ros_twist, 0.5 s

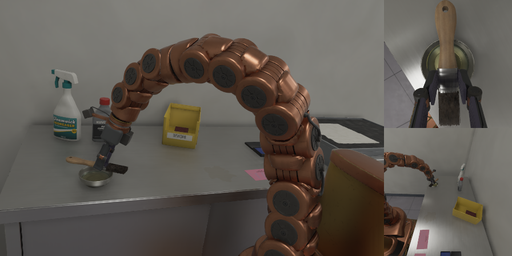R 459 -376 77, 29 -15 -94, -46 -89 0, 30. Camera 525 430 493, -36 -87 -33, -93 34 14

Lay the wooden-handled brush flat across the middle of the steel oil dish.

twist: {linear: {x: 0.001, y: 0.001, z: -0.039}, angular: {x: 0.00, y: 0.00, z: 0.00}}
gripper: {position: 0.000}
